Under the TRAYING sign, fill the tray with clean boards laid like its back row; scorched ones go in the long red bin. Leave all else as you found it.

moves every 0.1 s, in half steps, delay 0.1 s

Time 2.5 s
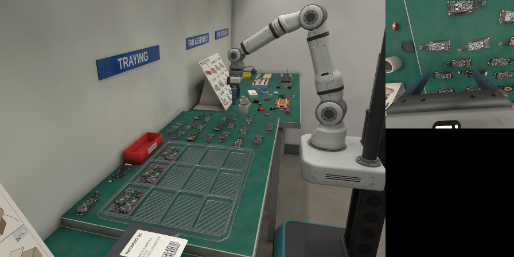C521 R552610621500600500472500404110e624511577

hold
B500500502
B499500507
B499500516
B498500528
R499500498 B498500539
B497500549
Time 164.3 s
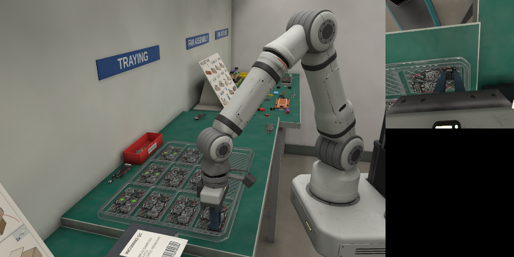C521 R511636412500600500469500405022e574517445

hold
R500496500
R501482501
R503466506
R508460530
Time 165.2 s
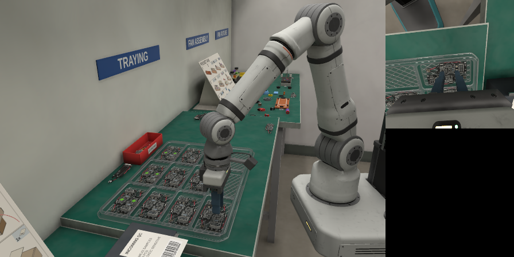C521 R514628423500600500469499405025e582512452

R536500629
R537500631500500500500
R538500630
R540500628
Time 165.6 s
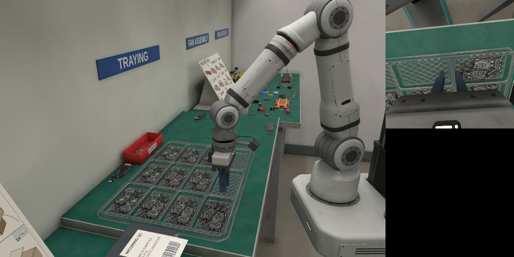C521 R521628449500600499469499405025e591509462

R541500630501498499500
R541500630
R543500628
R545500628503498500500
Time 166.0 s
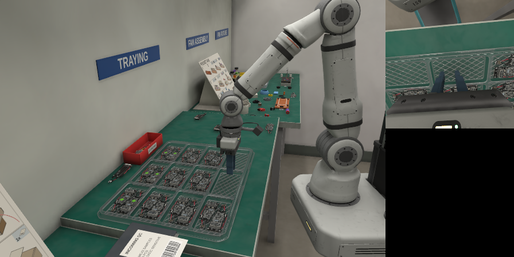C521 R529628475500600499470499405025e598508467

R548500629
R550500627
R548500626
R551500626
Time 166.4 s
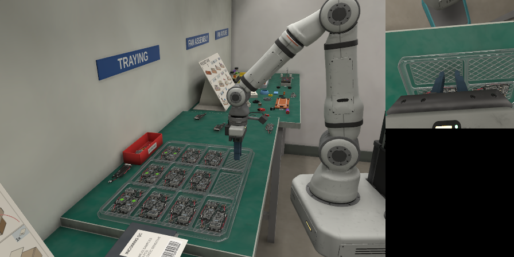C521 R538628500500600499471499404025e601507471

R554500626501498499500
R557500623
R557500623
R560500624
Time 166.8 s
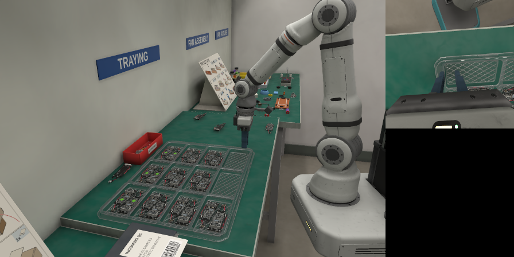C521 R549628525500600499472499404025e600508477

R561502622
R563502621501498499500
R563500621
R566500621
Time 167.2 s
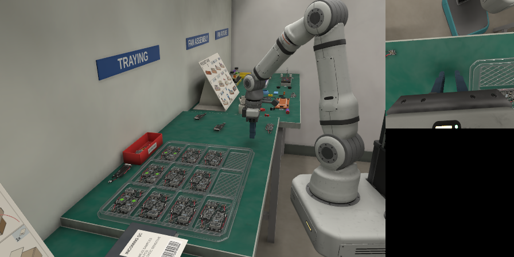C521 R561628549500600499472499404025e599510488

R569500621
R569500618501498501500
R569500618
R568502614
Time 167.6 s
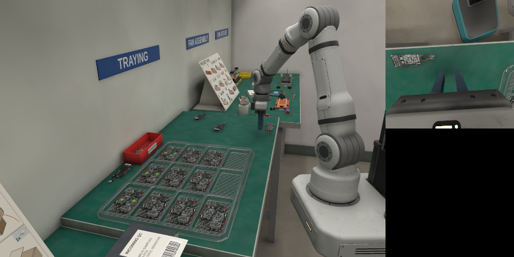C521 R577628576499600499473499404025e601516506

R564504610
R556506595
R548506578
R534510556501498499500
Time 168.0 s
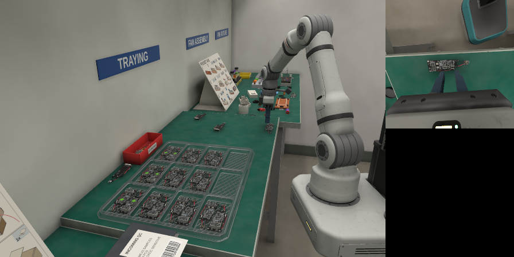C521 R588629594499600499473499404025e603521516

R522512537
R512510519
hold
hold
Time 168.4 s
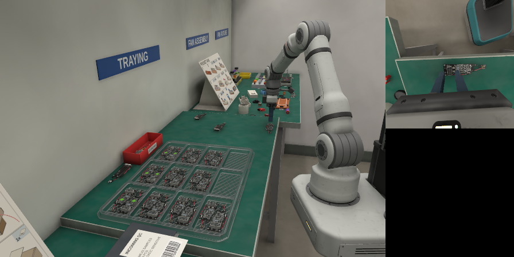C521 R593631603500600500474500403025e605525523

hold
hold
hold
R497500500
hold
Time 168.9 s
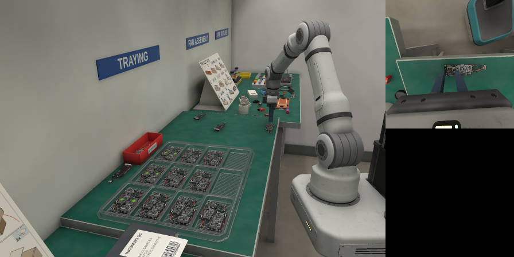C521 R593631603500600500474500403025e605525523

hold
hold
R501512499
R500526497
R500530497
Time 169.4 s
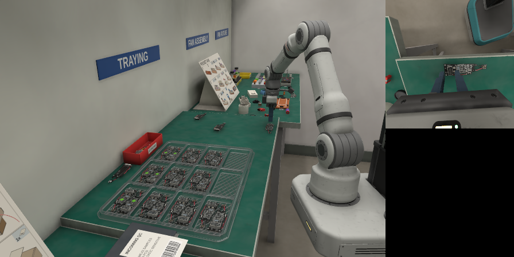C521 R593631603500600500474500403025e605525523

R500524500
R501514499
hold
hold
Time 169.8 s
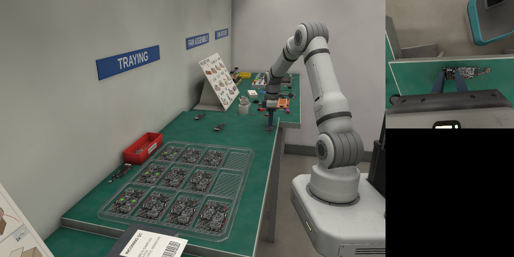C521 R593637602500600500474500403025e604527525

hold
R500500500500500500484
hold
hold
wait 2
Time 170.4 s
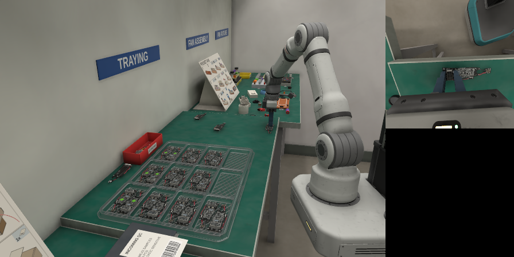C521 R593637602500600500474500403014e604527525

hold
R500488500
R499468501500500500497
R491456487500502500497
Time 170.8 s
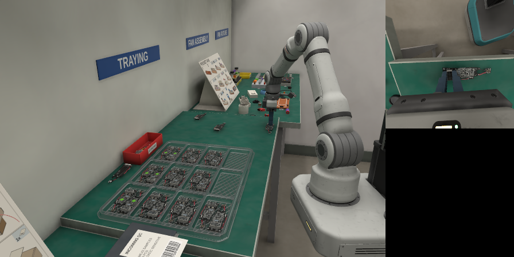C521 R593635602500600500474500403012e604526525

R478460461500502500497
R461474430500500500497
R448486407500500500505
R439496391
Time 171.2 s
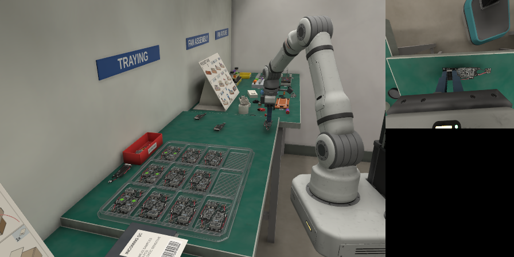C521 R588628593500600500474500404012e603521517

R435500383
R433500380497502500500
R431500379
R433500377500502500500
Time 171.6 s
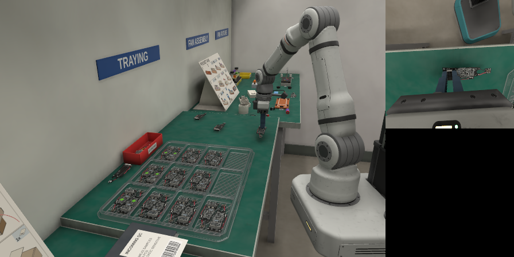C521 R575628569501600500472500404012e601514501

R433500377
R433498377
R431500379
R431500379499502501500
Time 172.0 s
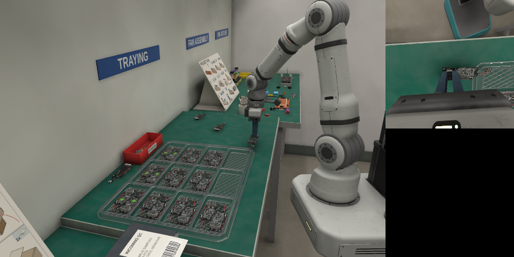C521 R559628542501600501472501404012e600509483

R431500379
R431498379497502500500
R431500379
R431500379
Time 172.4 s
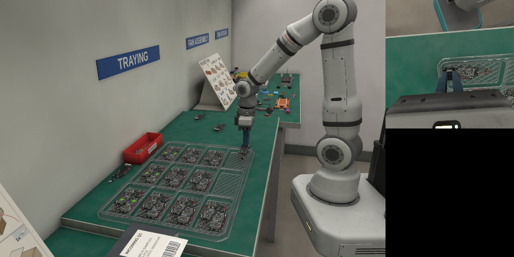C521 R548628520501600501471501404012e601508476

R430500380499502501500
R431498382
R434500387
R442500399
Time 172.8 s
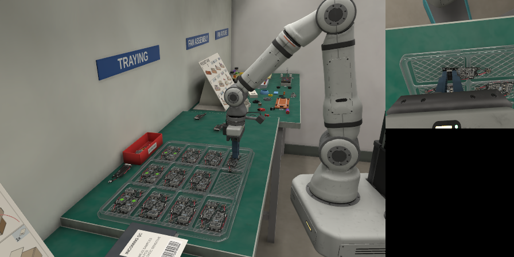C521 R534628496501600501470501405012e599508471

R449502414499502501500
R461502433
R469504450
R480504469
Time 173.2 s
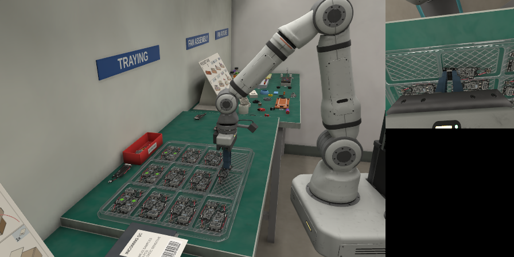C521 R525629480500600501469501405012e595508469

R491502487
R497500497
hold
hold
R501514501
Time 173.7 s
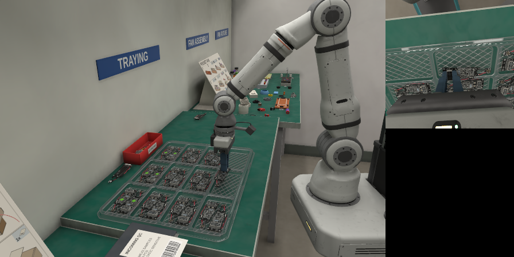C521 R523629477500600500469500405012e593509468

R503530503
R501536504
R500528503
R500516500
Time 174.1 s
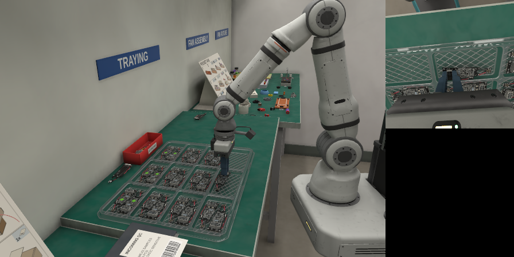C521 R524634477500600500469500405012e589509469

hold
hold
hold
R500500500500500500513
hold
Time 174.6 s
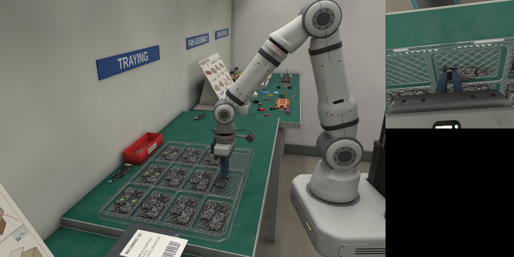C521 R524636477500600500469500405012e587510469

hold
hold
R500496500
R501482501
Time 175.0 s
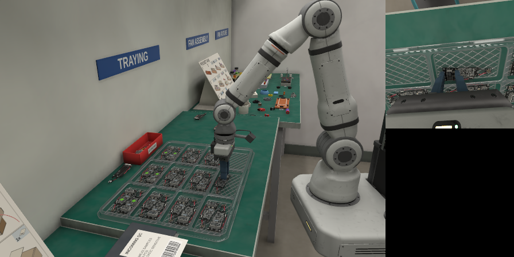C521 R524636477500600500469500405025e587510469

R500468508
R500462533
R501468564
R502480595500502500500
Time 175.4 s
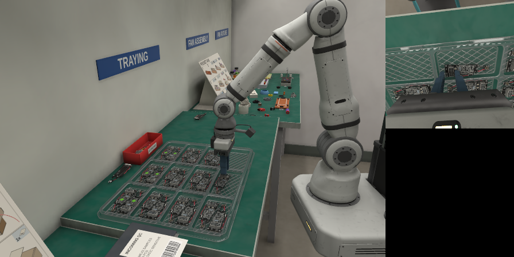C521 R524631480500600500469500405025e591509469

R502490616
R502498628500504500500
R500500635
R501502636501504499500
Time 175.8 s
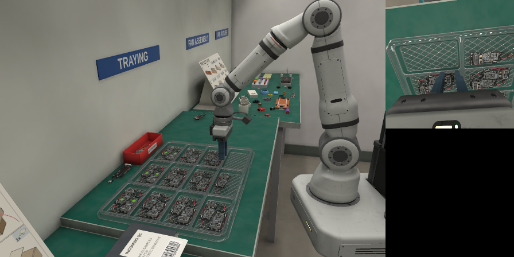C521 R524628501500600499467499405025e590510475

R503502635501504499500
R501502633501504499500
R503500635503504500500
R501500636503504500500
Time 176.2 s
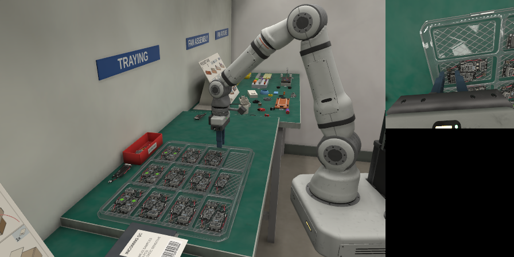C521 R524628528500600499465499406025e584513486

R501500636
R500502635500504500500
R500502635
R501502630501504499500
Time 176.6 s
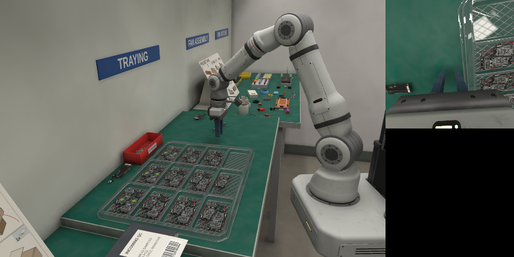C521 R525628556500600499463499407025e579519500

R502504625503504500500
R500506608
R499510589
R499514562501502499500
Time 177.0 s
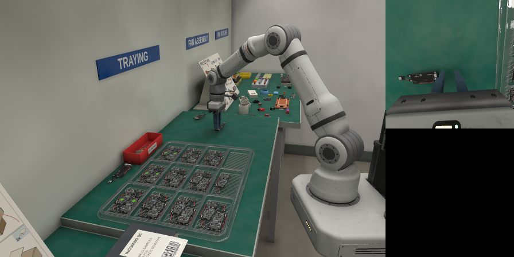C521 R525629583500600499460500408025e575530517

R501518540
R500512518
hold
R500500500
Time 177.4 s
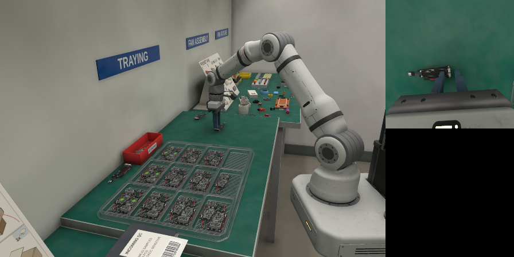C521 R525632590501600500459500409025e573533521

hold
R500500500
R500502500500500500493
R499506501
R499512501
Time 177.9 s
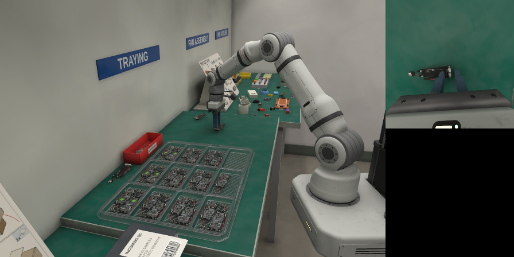C521 R525632590501600500459500409024e573533521

R499512501
R500512500
R499512501
R499512501
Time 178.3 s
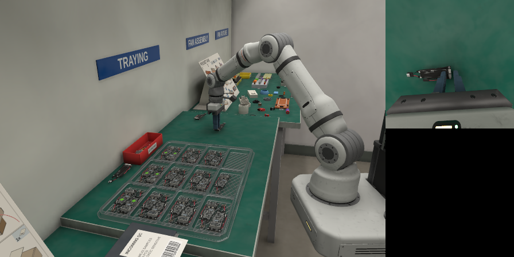C521 R525634590501600500459500409018e573534522

R500512500
R501512499
R500512500
R500500500
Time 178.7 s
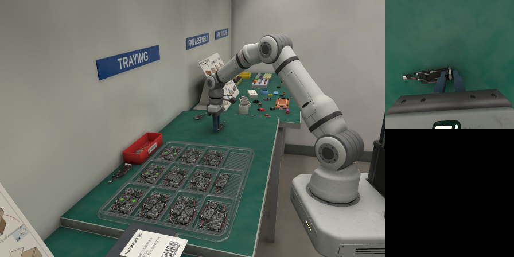C521 R524636590500600500459501409018e572535523

hold
hold
hold
hold
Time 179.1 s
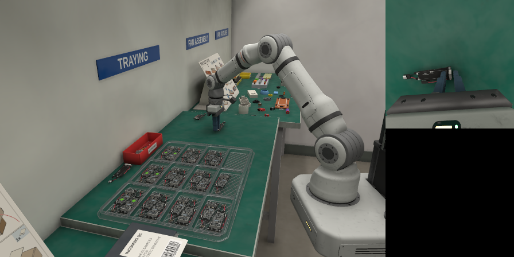C521 R524636590501600500459500409018e572535523

hold
R500498500
R500496500
hold
hold
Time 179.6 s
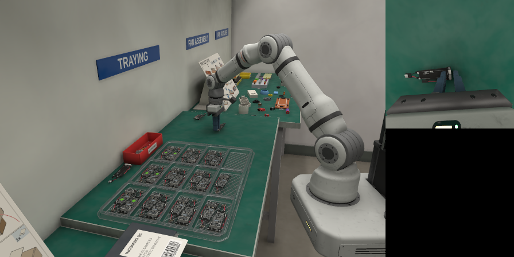C521 R524636590501600500459500409018e572535523

hold
R500500500500500500488
hold
hold
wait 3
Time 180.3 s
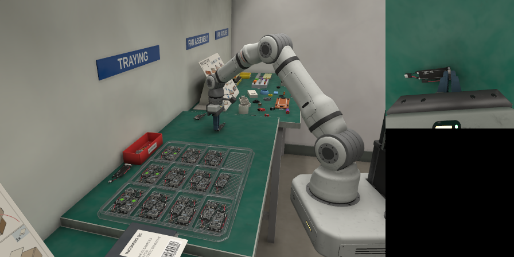C521 R524636590501600500459500409006e572535523

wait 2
R500496500
R500478500
R504462496499502501500
R524468476501514501500
R546486453500526500500
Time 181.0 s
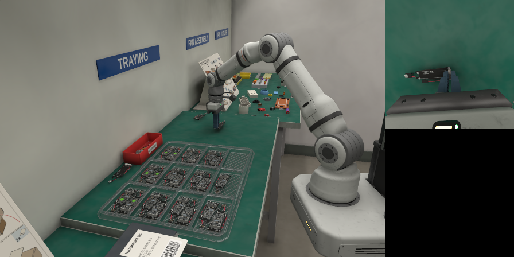C521 R525632590500600500459500409005e573534521

R563498435500534500500
R567500431500536500500
R569500430500536500500
R568498429499534499500
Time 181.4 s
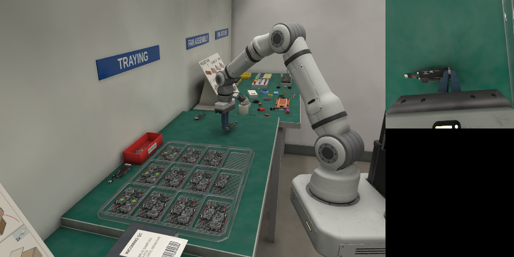C521 R536631579500600501441500419005e581524513

R568500429499534499500
R566502430499534499500
R558508439499534499500
R546514453499530499500
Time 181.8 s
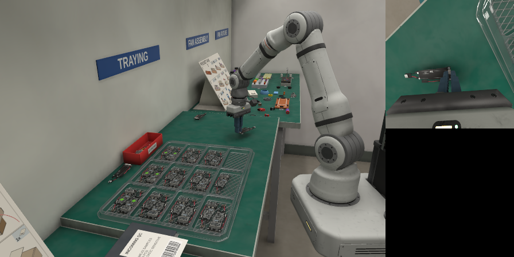C521 R549631565500600500423500436005e590516502

R527522473500518500500
R512524489500508500500
R501518499
hold
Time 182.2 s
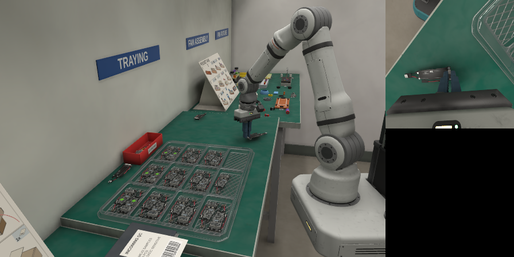C521 R556634558500600500415500448005e593514498

hold
hold
R500500500500500500513
hold
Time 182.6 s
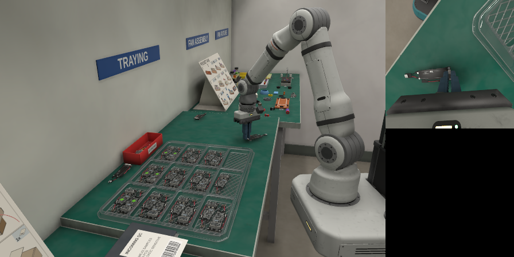C521 R556636558500600500415500448005e592515499

hold
hold
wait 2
R500496500493498495500
R501492499479498489500
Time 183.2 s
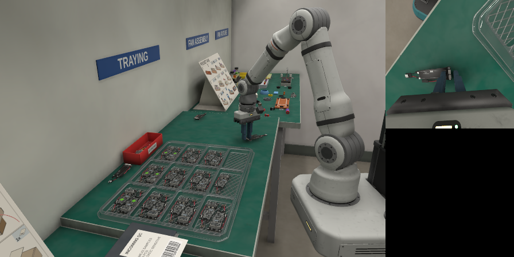C521 R556636558500600500415500448018e592515499

R501490499464500478500
R503490497448500469500
R502490496438500461500
R502490496429500457500
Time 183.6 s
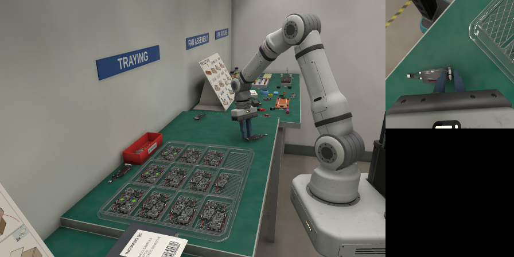C521 R556634558514597478415500448018e587520508

R502492496429500457500
R503494497434500460500
R503498497447500467500
R503500497460500477500
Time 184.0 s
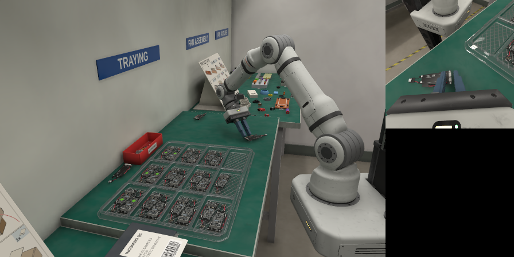C521 R557632557540564435415500448018e572543531

R501502499475500485500
R500500500488500492500
hold
hold
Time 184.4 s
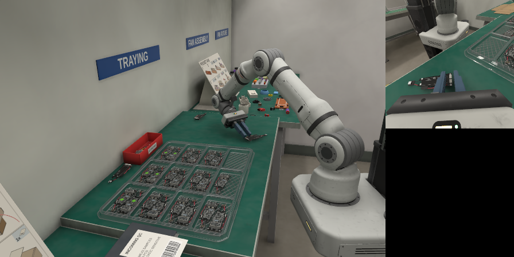C521 R557632557546550426415500448018e570549536

R501500499
hold
R500504500
R500510500500502500500
R500512500
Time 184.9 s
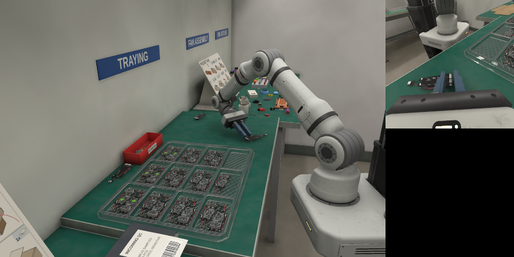C521 R557633557545550426415500448018e570550536

R500512500500502500500
R500512500
R500512500
R500500500
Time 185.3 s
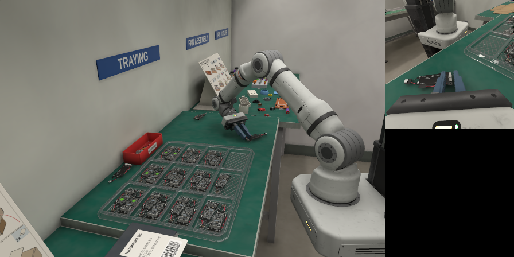C521 R557635557545549425414500449018e570550537

hold
hold
hold
hold
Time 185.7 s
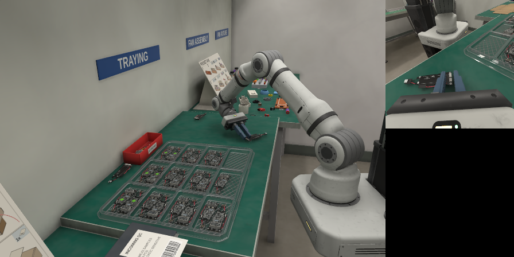C521 R557634557545549425414500449018e570550537

hold
R500498500
R500496500
hold
hold
